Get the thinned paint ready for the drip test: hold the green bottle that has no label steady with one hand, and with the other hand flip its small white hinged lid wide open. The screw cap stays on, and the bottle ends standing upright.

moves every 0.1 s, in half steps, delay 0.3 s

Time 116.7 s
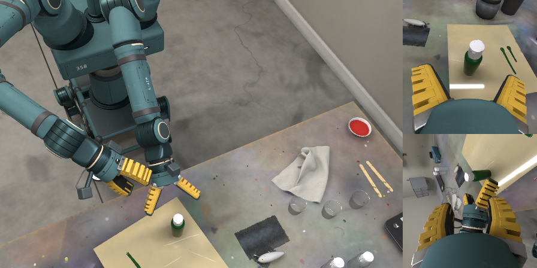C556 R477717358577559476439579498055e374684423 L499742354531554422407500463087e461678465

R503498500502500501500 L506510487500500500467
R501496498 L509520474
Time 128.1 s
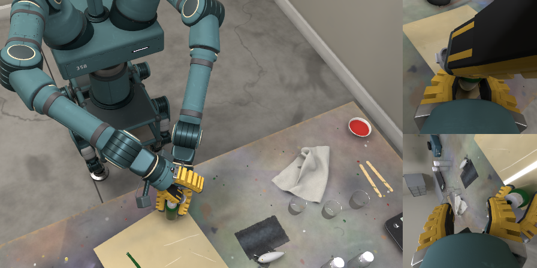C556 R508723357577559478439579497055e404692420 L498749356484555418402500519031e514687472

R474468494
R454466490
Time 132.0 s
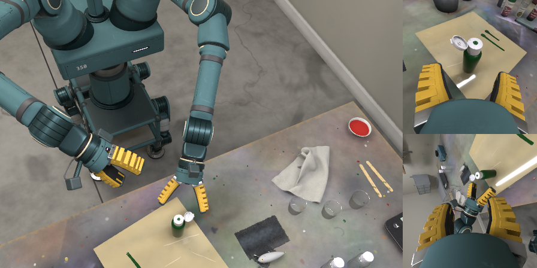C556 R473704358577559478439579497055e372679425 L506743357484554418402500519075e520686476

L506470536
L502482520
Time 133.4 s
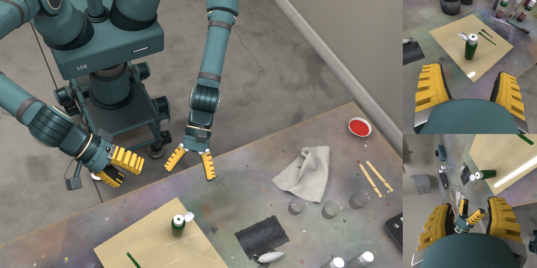C556 R473704358577559478439579497055e372679425 L509732373484555418402500519075e524669489

hold
hold
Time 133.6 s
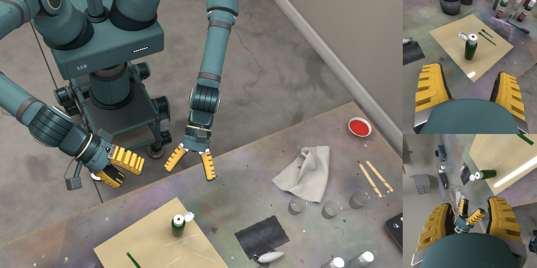C556 R473704358577559478439579497055e372679425 L509732373484555418402500519075e524669489

done
